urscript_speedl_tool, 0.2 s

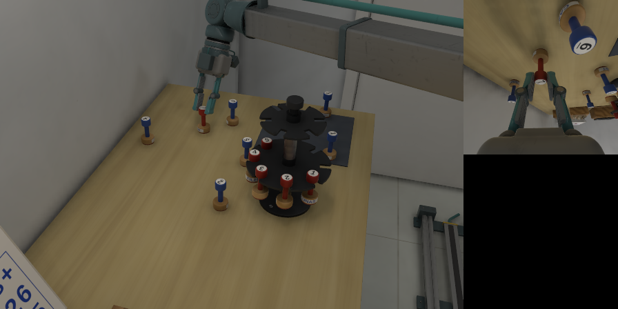R -60 598 1036, -22 90 -37, 86 0 -51, 21. Base. Camera 664, 1 58 81, 100 -1 0

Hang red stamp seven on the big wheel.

speedl(in_tool([-0.026, 0.026, -0.055, 0.00, 0.00, 0.00]), a=5)
rq_move(224)
set_base([0.000, 0.000, 0.00])
